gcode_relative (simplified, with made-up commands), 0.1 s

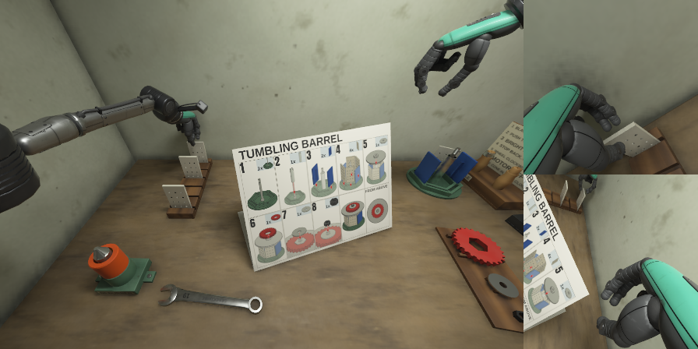R 577 -383 359, 1 2 -100, 58 81 2, 21, tips 14 29 124, 23 65 125, 7 65 125, -10 40 66, -21 39 59. L 742 243 133, 10 0 -99, -99 1 -10, 21, tips 15 -29 125, 24 -65 125, 6 -65 125, -10 -40 66, -22 -39 59. Base. Head 0 36. Camera 125 -1 498, 76 0 -65, 0 -100 0

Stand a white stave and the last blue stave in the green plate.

T1 G91 G1 X0.0 Y0.0 Z0.0 A0.0 B0.0 C0.0 S20.9
T2 G91 G1 X0.2 Y0.2 Z-5.6 A0.0 B0.0 C0.0 S21.1
